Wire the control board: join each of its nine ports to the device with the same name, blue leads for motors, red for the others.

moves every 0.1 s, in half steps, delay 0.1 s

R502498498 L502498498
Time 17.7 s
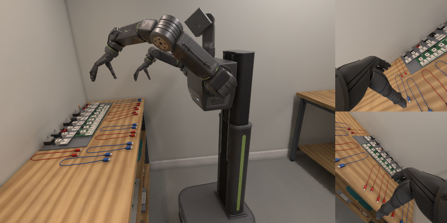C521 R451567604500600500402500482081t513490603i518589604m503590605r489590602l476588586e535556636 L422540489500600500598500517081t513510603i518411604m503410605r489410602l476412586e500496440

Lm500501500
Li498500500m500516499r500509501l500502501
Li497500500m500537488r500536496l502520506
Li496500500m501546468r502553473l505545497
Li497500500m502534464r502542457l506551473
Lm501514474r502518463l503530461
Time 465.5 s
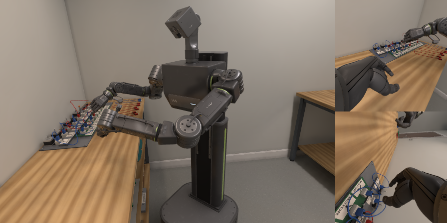C521 R386596524427568495495488401017t513519604i513560605m505536562r492534555l482533550e472589593 L429597461522572566595500468014t513479604i513442605m506463563r492466556l482467551e513579411

hold
R504498499
hold
L504498501
hold
B500500499
B498497491
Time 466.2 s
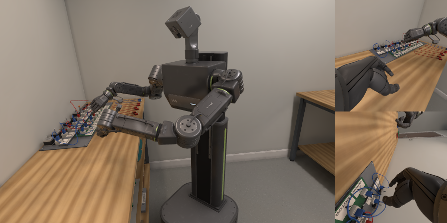C521 R386596523427568495495488401017t513519604i513560605m505536562r492534555l482533550e472589593 L429597461522572566595500468014t513479604i513442605m506463563r492466556l482467551e513579411

B495492477
B492487459
B488482445
B486478434
B484476429
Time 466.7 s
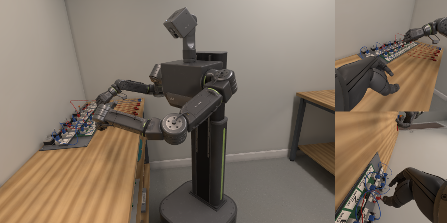C521 R388596554427568506480488403017t513519604i513560605m505536562r492534555l482533550e484589610 L421597486532572562589500454014t513479604i513442605m506463563r492466556l482467551e497579424

B484477427
B485478432
B487481440
R503496496 B490485453
B494490469
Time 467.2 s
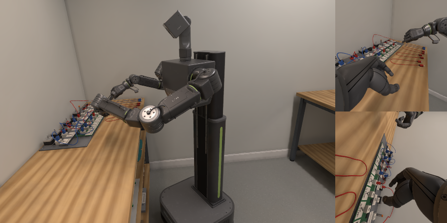C521 R399596596430568521460488409017t513519604i513560605m505536562r492534555l482533550e502589629 L416597522544572553577499436014t513479604i513442605m506463563r492466556l482467551e479579443

B498495486
B499496489
B499491477
B498484459
B497478445
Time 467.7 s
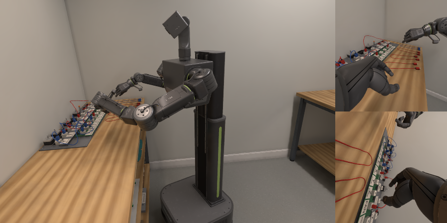C521 R404595609432568528453489412017t513519604i513560605m505536562r492534555l482533550e510589635 L416597534549571550572500431014t513479604i513442605m506463563r492466556l482467551e472579453

B496474435
B496471429
B496471428
B496473433
B496478442
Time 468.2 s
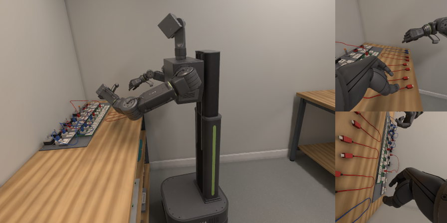C521 R425596656441568544432488427017t513519604i513560605m505536562r492534555l482533550e536589653 L417597581560572535552499414014t513479604i513442605m506463563r492466556l482467551e449579488

B497483456
B498489472
hold
hold
hold
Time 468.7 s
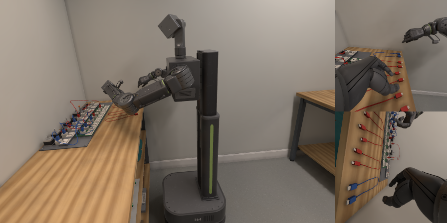C521 R436596670445568549426488434017t513519604i513560605m505536562r492534555l482533550e546589657 L421597596563572530544499410014t513479604i513442605m506463563r492466556l482467551e445579500

hold
hold
hold
hold
hold
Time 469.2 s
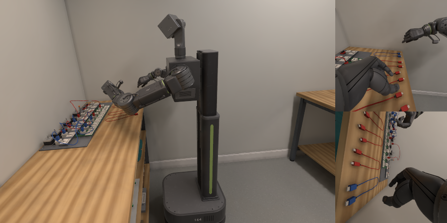C521 R435596670445568549426488434017t513519604i513560605m505536562r492534555l482533550e546589657 L421597596563572530544499410014t513479604i513442605m506463563r492466556l482467551e445579500

L500530498
L498562500
L496592499
L496600499e516532513
L496590499e512520510
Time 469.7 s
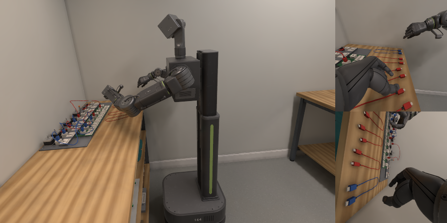C521 R435596670445568549426488434017t513519604i513560605m505536562r492534555l482533550e546589657 L420609596563572530544500410014t513479604i513442605m506463563r492466556l482467551e447584502

L498574500e507508507
L498548498e503502505
hold
hold
hold
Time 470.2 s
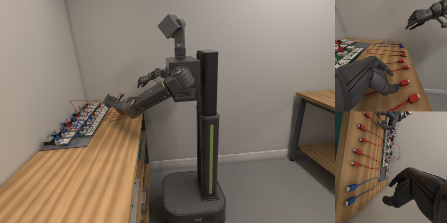C521 R435596670445568549426488434017t513519604i513560605m505536562r492534555l482533550e546589657 L420619596563572530544500410014t513479604i513442605m506463563r492466556l482467551e448585503

hold
L519516507502496502500
L536534516502494502500
L545544520
L542542517
L529528511
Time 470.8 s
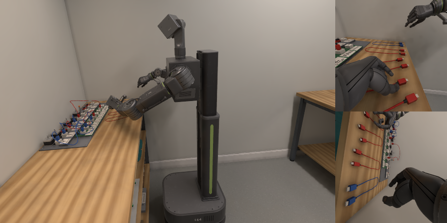C521 R435596670445568549426488434017t513519604i513560605m505536562r492534555l482533550e546589657 L423623598561572532546501411014t513479604i513442605m506463563r492466556l482467551e449588502

L517516507
hold
hold
hold
L506500499500498500500t500498500i500502500
L510500500498498498500t500496500i500505500
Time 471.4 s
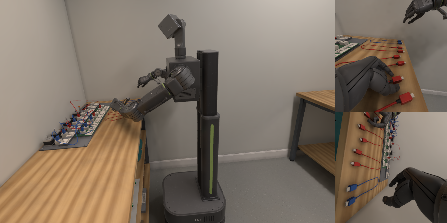C521 R435596670445568549426488434017t513519604i513560605m505536562r492534555l482533550e546589657 L427627599561572532546501411014t513479604i513442605m506463563r492466556l482467551e451590502

hold
Lt499496500i500505500
L504498499500498500500t500497500i501505500
Lt500497500i501505500
Lt500497500i501505500
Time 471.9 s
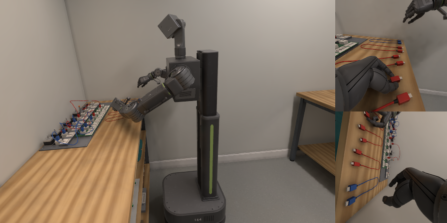C521 R435596670445568549426488434017t513519604i513560605m505536562r492534555l482533550e546589657 L428627600562572533547499412006t513474604i513448606m506463563r492466556l482467551e451590502

L502496498t500499500i500503499l500500499
L502476498t501494498i501507497m500500498r500500498l500500498
L502454498t501491497i501509496m500500497l501500498
L500438498i501508497r500500497l501500498
L502434498t500490498m500500497l501500498
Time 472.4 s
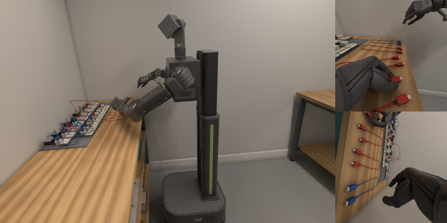C521 R435596670445568549426488434017t513519604i513560605m505536562r492534555l482533550e546589657 L428625600561572533548500412004t513474604i513451605m506463561r492466554l482467549e450590501

L502452498t500494499i501505499r500500498
L502472498t500495499i500504499m500500497r500500498l500500498
Lt501496499
Li501505499r500499499l500499499
Lr500499499
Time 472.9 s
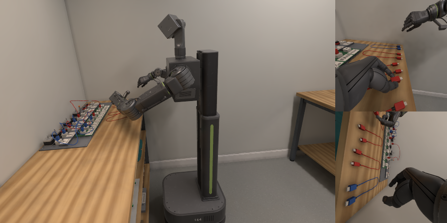C521 R435596670445568549426488434017t513519604i513560605m505536562r492534555l482533550e546589657 L428616600561572533548500412004t513473604i513450605m506463557r492466551l482467546e448586499

hold
L502478498e492484499
L502444498e485468493
L500408498e477452492
L502386498e475446492
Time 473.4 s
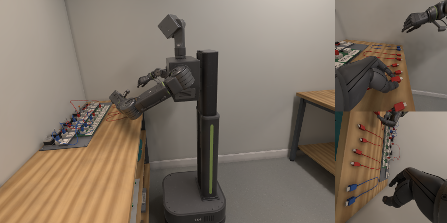C521 R435596670445568549426488434017t513519604i513560605m505536562r492534555l482533550e546589657 L428612600561572533548500412004t513473605i513450606m506463556r492465550l482466546e446582499

L502386498t500495498e477446494
L502400498t501494498i501506498e480450499
L502424498t501493498i501507498m500500499r500499499l500500499
Lt501492498i501508497m500500498r500499498
L504478499t500495499i500505498
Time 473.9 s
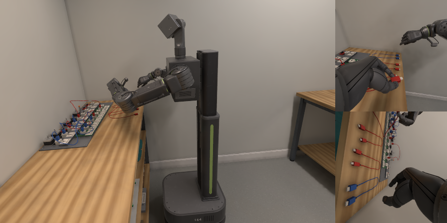C521 R435596670445568549426488434017t513519604i513560605m505536562r492534555l482533550e546589657 L428593600561572533548500412004t513473604i514451606m506463556r492465550l482466545e443574498

Lt500496499i500504499m499500500r499500500
L502496498m500500501l500500501
Lm500500502r500501501
hold
hold
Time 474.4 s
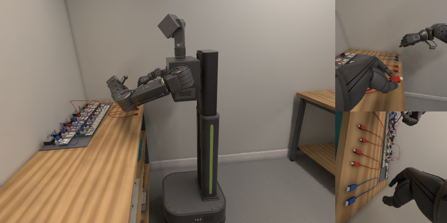C521 R435596670445568549426488434017t513519604i513560605m505536562r492534555l482533550e546589657 L428591600561572533548500412004t513473604i513450606m506463556r491465550l482466545e443573498

B500494500
B501484501
B501475502
B501476502
B501486501
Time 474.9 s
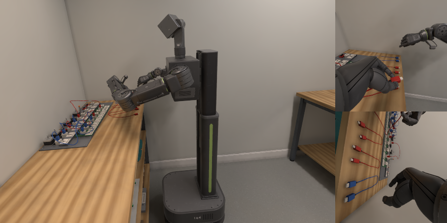C521 R434596676445568549426488433017t513519604i513560605m505536562r492534555l482533550e544589665 L427591606561572533548500412004t513473604i513450606m505463557r492466550l482466546e442573505

hold
hold
hold
hold
hold
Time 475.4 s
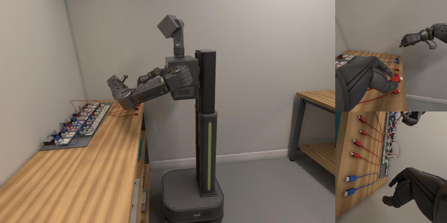C521 R434595677445568549426488433017t513519604i513560605m505536562r492534555l482533550e544589666 L426591607561572534548500412004t513473604i513450606m505463557r492466550l482466546e442573506

hold
hold
hold
hold
hold
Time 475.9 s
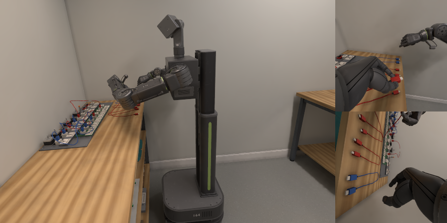C521 R434596678445568549426488433017t513519604i513560605m505536562r492534555l482533550e544589666 L426591608561572533548500412004t513473604i513450606m505463557r492466550l482466546e442573506

hold
hold
L489496494498502512500
L473496491494506525500
L457494489490508537500
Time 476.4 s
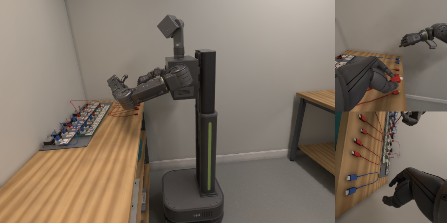C521 R434596678445568549426488433017t513519604i513560605m505536562r492534555l482533550e544589666 L426591608561572533548500412004t513473604i513450606m505463557r492466550l482466546e442573506

L451496488487510544500
L447496487486510548500
L446496485486510550500t501495499i501506498
L446496485487510551500t501496499i501505498r500500501
L446494485487510551500t501495499
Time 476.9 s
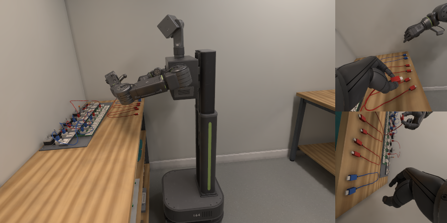C521 R434596678445568549426488433017t513519604i513560605m505536562r492534555l482533550e544589666 L416591606539589523541505409004t513473604i513450606m505463557r492466550l482466546e440566508

L445496487487510551500
L445496487486510550500
L447498487486510548500e495468507
L448496485486510548500
L446498485486510550500
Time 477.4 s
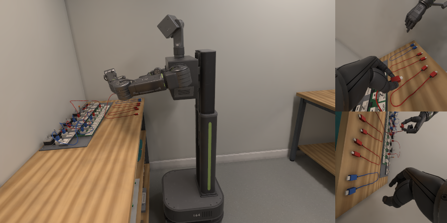C521 R434596678445568549426488433017t513519604i513560605m505536562r492534555l482533550e544589666 L403591603508599513532510406004t513473604i513451605m505463557r492466551l482466546e439560509

L446498485487510551500
L446500485487510551500
L446500485487510551500
L440508484486510550500
L434514483486510550500
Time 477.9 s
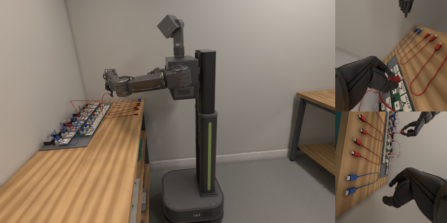C521 R434596678445568549426488433017t513519604i513560605m505536562r492534555l482533550e544589666 L391591600475597504522510403004t513473604i513451605m505463557r492466551l482466546e438556509

L424526481486512550500
L415536478486512548500t500494498
L409548475488510549500t500493498i501506498m500500499r500499499e501520520
L407558474488510547500t500492498i501508498m500500498r500499498l500500499
L422568479489508539500i501509497l500499498
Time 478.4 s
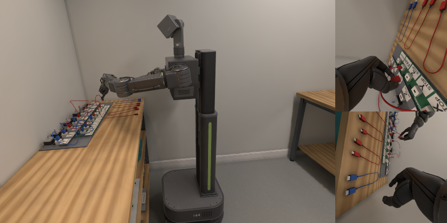C521 R434596678445568549426488433017t513519604i513560605m505536562r492534555l482533550e544589666 L372597596442581498511506401004t513473604i513450605m505463556r492465550l482466546e439559511

L444574485493506529500t500491497i501510497m500500498r500499498
L467574488t500490497m500500498
L487566494m500499498r500499498l500500499
L497548495499500504500
L502528498t500493498i501507498
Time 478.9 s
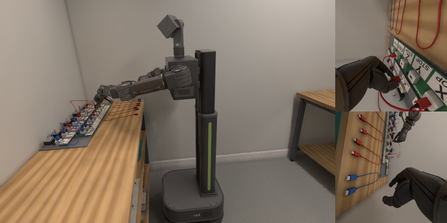C521 R434596678445568549426488433017t513519604i513560605m505536562r492534555l482533550e544589666 L362609594430571497507503400004t513473604i513451605m506462553r492464548l481465544e440565515

Lt500496499i501504499m500501501r500501501l501500501
L502504498m500501502r500501502
Lm500501503r500501502l501501502
Lr500501502
hold
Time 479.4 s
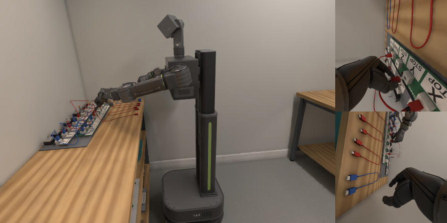C521 R434596678445568549426488433017t513519604i513560605m505536562r492534555l482533550e544589666 L362613594429571497507503400004t513473604i514450606m506463556r492465549l482466545e441568516

hold
hold
hold
L504496499
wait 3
L505502497500502502500
L505504497499504504500
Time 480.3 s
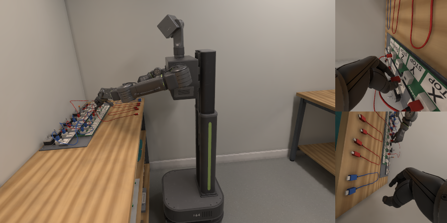C521 R434596678445568549426488433017t513519604i513560605m505536562r492534555l482533550e544589666 L362613594429571497507503400004t513473604i514450606m506463556r492465550l482466545e441567516

L505508497
L505508497
L502506498
L502506498500502502500
L503504496500512500500
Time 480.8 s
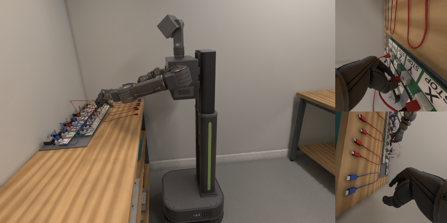C521 R434596678445568549426488433017t513519604i513560605m505536562r492534555l482533550e544589666 L362615593428570498505503400004t513473604i514450606m506463556r492465550l482466545e441569516

L505504497500518500500
L503502496500508500500
L502500500500492500500
L502500502500476500500
L504500503500470500500t501495499i500506498
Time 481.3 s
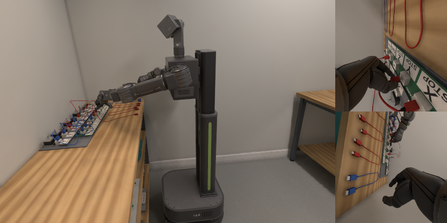C521 R434596678445568549426488433017t513519604i513560605m505536562r492534555l482533550e544589666 L362616593428570500502502400004t513473604i513450606m506463556r492465550l482466545e441568516

L502500500502484502500t502494498i501507497
L502500498502500502500t502492498i501508497m500500499r499499499l500499499
L501500496502510500500t502491497m500499498
L501500496500508500500t502490497i501509497r500499498l500499498
Lt502489497m500500498
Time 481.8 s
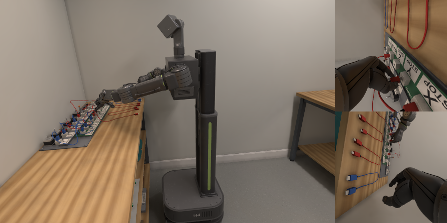C521 R434596678445568549426488433017t513519604i513560605m505536562r492534555l482533550e544589666 L363616594428569496508503400004t512473604i513451605m506462555r491464549l482465544e441569516

L502500498
Lt502490497m500500499r500500499
hold
L503500496498506500500
L503500496496516497500
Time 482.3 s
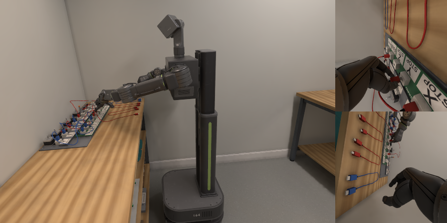C521 R434596678445568549426488433017t513519604i513560605m505536562r492534555l482533550e544589666 L362616594428569497507503400003t512473604i513451605m506462553r492464547l482465543e441568516

L501498496494514497500
L500498498496500497500e503504509
L502500500498482498500e506512513
L502500502500470498500
L502500500500474500500
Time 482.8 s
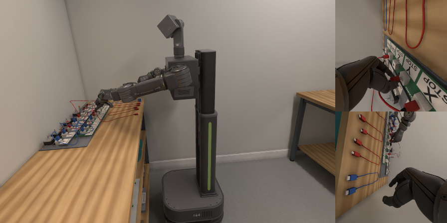C521 R434596678445568549426488433017t513519604i513560605m505536562r492534555l482533550e544589666 L362616594430571494508500400003t513473604i513451605m506462553r492464547l482465543e441568518

L502500498500492502500
L503502496500506502500
hold
hold
hold
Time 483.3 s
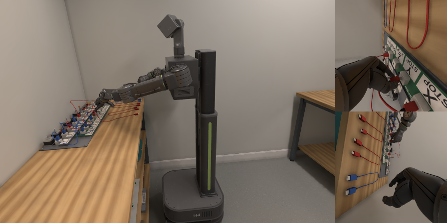C521 R434596678445568549426488433017t513519604i513560605m505536562r492534555l482533550e544589666 L362616593429570493510500400003t513472604i513451605m506462553r492464547l482465543e441569518

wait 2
Lt503482494i503518493
L500502498498498498500t505472487i506528485m500500501r500500501
L500504498500496498500t505468484i507531482
L502506498502496498500t505468483i507532481m500500499r499500500
L502508498506494499500m500500499
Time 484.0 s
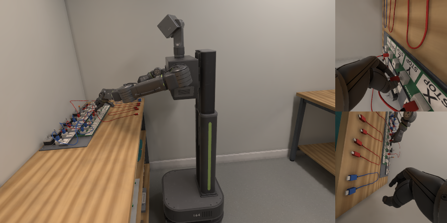C521 R434596678445568549426488433017t513519604i513560605m505536562r492534555l482533550e544589666 L362616593430571492510499401002t513471604i513451605m506462554r492464548l482465543e441569518

L503508496508492501500
L501510496508492499500r500499499
L501510496506494501500
L501510496504496499500
hold
